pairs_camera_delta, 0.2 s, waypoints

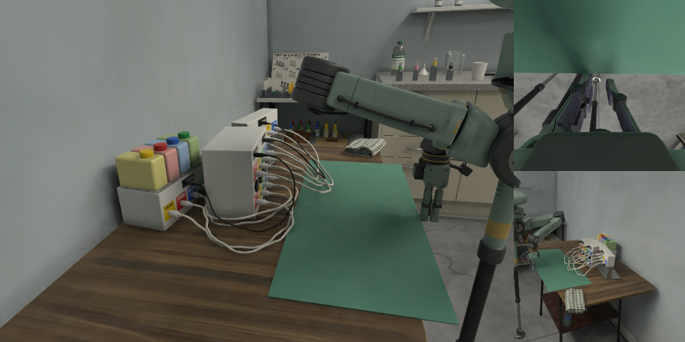R 460 111 932, 6 93 37, 24 -37 90, 22. Base. Camera 1229, -4 -93 -37

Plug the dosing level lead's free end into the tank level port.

position x=-19 y=-1 z=+5 rotation rx=+0.2 ry=-0.3 rz=+1.0 grip=-1 | base forward=+0 left=+0 turn_left=+0.0
